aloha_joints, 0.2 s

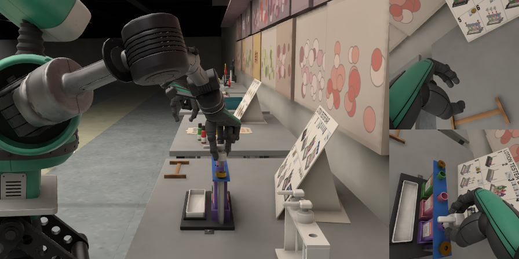R joints 124 44 -118 114 87 -41 30, 481 -53 1037, 2 1 -100, 73 68 2, 25, tips 15 27 124, 23 67 125, 6 69 125, -10 43 56, -22 42 51. L joints 101 82 -87 98 89 -62 5, 522 406 1065, 0 0 -100, -98 21 0, 34, tips 15 -22 124, 23 -71 125, 6 -71 125, -10 -41 66, -22 -40 59. Torso joints 284. Base. Camera 83 -1092 1297, 30 94 -17, 95 -31 -1
[1.755, 1.430, -1.523, 1.715, 1.553, -1.074, 0.085, 0.36, 0.015, -0.022, 0.124, 0.023, -0.071, 0.125, 0.006, -0.071, 0.125, -0.010, -0.041, 0.066, -0.022, -0.040, 0.059, 2.167, 0.776, -2.067, 1.995, 1.527, -0.714, 0.517, 0.26, 0.015, 0.027, 0.124, 0.023, 0.067, 0.125, 0.006, 0.069, 0.125, -0.010, 0.043, 0.056, -0.022, 0.042, 0.051, 0.284, 0.000, 0.000, 0.000]

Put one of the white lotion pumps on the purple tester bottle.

[1.755, 1.431, -1.522, 1.715, 1.553, -1.074, 0.085, 0.36, 0.015, -0.022, 0.124, 0.024, -0.070, 0.125, 0.006, -0.072, 0.125, -0.010, -0.041, 0.065, -0.021, -0.040, 0.058, 2.140, 0.774, -2.078, 1.994, 1.492, -0.691, 0.523, 0.11, 0.015, 0.039, 0.121, 0.023, 0.061, 0.124, 0.006, 0.060, 0.122, -0.010, 0.043, 0.055, -0.022, 0.042, 0.051, 0.284, 0.000, 0.000, 0.000]
